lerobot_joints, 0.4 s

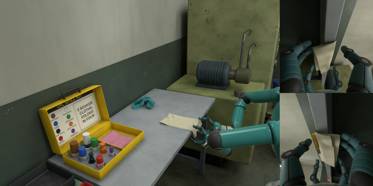R joints 85 47 -99 108 -46 -83 -59, 593 -67 826, 96 24 12, 12 3 -99, 78, tips 0 -48 145, 12 47 146, -12 47 147. L joints 97 41 -114 106 -38 -92 -51, 593 53 827, 96 -24 13, -12 3 99, 78, tips 0 48 145, 12 -47 147, -12 -47 146. Torso joints 385. Base. Camera 179 1309 1643, 51 -78 -37, -85 -53 -6
{"right_j1.pos": 84.5, "right_j2.pos": 46.9, "right_j3.pos": -99.0, "right_j4.pos": 107.5, "right_j5.pos": -46.1, "right_j6.pos": -83.0, "right_j7.pos": -59.4, "right_grip.pos": 62, "right_thumb_x.pos": 0.0, "right_thumb_y.pos": -48.2, "right_thumb_z.pos": 145.4, "right_index_x.pos": 11.5, "right_index_y.pos": 47.1, "right_index_z.pos": 146.5, "right_middle_x.pos": -11.5, "right_middle_y.pos": 47.0, "right_middle_z.pos": 146.6, "left_j1.pos": 96.6, "left_j2.pos": 41.5, "left_j3.pos": -113.8, "left_j4.pos": 106.2, "left_j5.pos": -38.2, "left_j6.pos": -91.9, "left_j7.pos": -50.9, "left_grip.pos": 62, "left_thumb_x.pos": 0.0, "left_thumb_y.pos": 48.0, "left_thumb_z.pos": 145.1, "left_index_x.pos": 11.5, "left_index_y.pos": -46.9, "left_index_z.pos": 146.6, "left_middle_x.pos": -11.5, "left_middle_y.pos": -46.9, "left_middle_z.pos": 146.4, "t1.pos": 385.3, "forward.pos": 0.0, "left.pos": 0.0, "turn_left.pos": 0.0}

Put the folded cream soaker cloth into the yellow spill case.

{"right_j1.pos": 86.3, "right_j2.pos": 47.6, "right_j3.pos": -99.3, "right_j4.pos": 108.4, "right_j5.pos": -44.7, "right_j6.pos": -82.9, "right_j7.pos": -59.5, "right_grip.pos": 54, "right_thumb_x.pos": 0.0, "right_thumb_y.pos": -42.5, "right_thumb_z.pos": 145.5, "right_index_x.pos": 11.5, "right_index_y.pos": 41.7, "right_index_z.pos": 146.5, "right_middle_x.pos": -11.5, "right_middle_y.pos": 41.9, "right_middle_z.pos": 146.6, "left_j1.pos": 98.7, "left_j2.pos": 42.1, "left_j3.pos": -114.6, "left_j4.pos": 107.3, "left_j5.pos": -36.8, "left_j6.pos": -92.0, "left_j7.pos": -50.5, "left_grip.pos": 53, "left_thumb_x.pos": 0.0, "left_thumb_y.pos": 41.2, "left_thumb_z.pos": 145.1, "left_index_x.pos": 11.5, "left_index_y.pos": -40.7, "left_index_z.pos": 146.6, "left_middle_x.pos": -11.5, "left_middle_y.pos": -39.7, "left_middle_z.pos": 146.4, "t1.pos": 383.8, "forward.pos": 0.1, "left.pos": 0.0, "turn_left.pos": 0.0}
